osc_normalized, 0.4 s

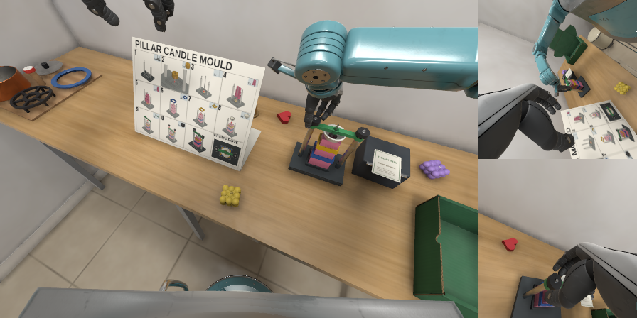R 526 -182 178, 0 0 -100, 65 -76 0, 40, tips 11 20 124, 20 75 125, 3 74 125. L 451 152 419, 46 -3 -89, 7 100 0, 54, tips 15 -12 124, 21 -81 125, 4 -82 125. Base. Head 2 54. Camera 145 2 521, 58 2 -81, 3 -100 0

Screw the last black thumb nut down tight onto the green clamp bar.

[-0.012, -0.008, 0.000, 0.000, 0.000, 0.000, 0.20, 0.007, 0.001, 0.003, 0.000, -0.008, 0.000, 0.000, 0.000, 0.000, 0.000, 0.000, 0.000, 0.000, 0.000, 0.000, -0.12, 0.000, 0.000, 0.000, 0.000, 0.000, 0.000, 0.000, 0.000, 0.000, 0.000, 0.000, 0.000, 0.000, 0.000]
